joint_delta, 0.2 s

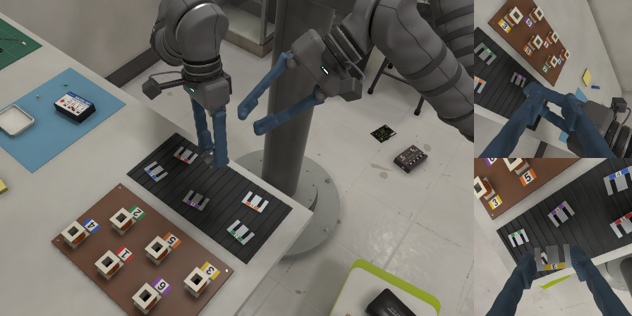R joints 41 -3 -38 103 134 165 7, 508 45 129, 20 20 -96, -45 -85 -27, 47. L joints 33 41 -23 138 -156 102 55, 490 121 248, 57 -52 -64, 19 -67 72, 25. Camera 911 340 748, -53 -31 -79, -52 86 0

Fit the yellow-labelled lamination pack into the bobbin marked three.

R511465602445520506519498 L514480421471438449541500
